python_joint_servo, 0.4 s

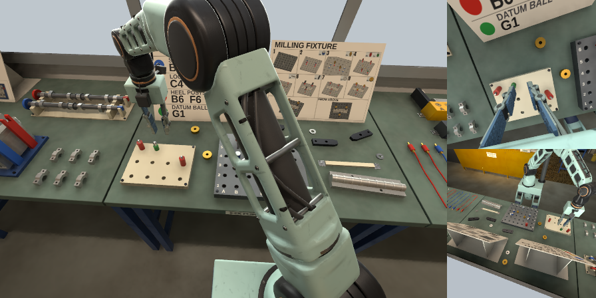R joints -37 41 4 74 -3 65 43, 487 381 121, 0 0 -100, -1 -100 0, 32. Torso joints 294. Base. Camera -4 139 625, 63 4 -77, 6 -100 0
arm.servo_j([-0.653, 0.719, 0.071, 1.288, -0.054, 1.134, 0.742])
arm.gripper.move(0.032)
torso.move(0.294)
base.move(0.000, 0.000, 0.000)

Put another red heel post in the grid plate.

arm.servo_j([-0.770, 0.873, 0.074, 1.037, -0.063, 1.233, 0.851])
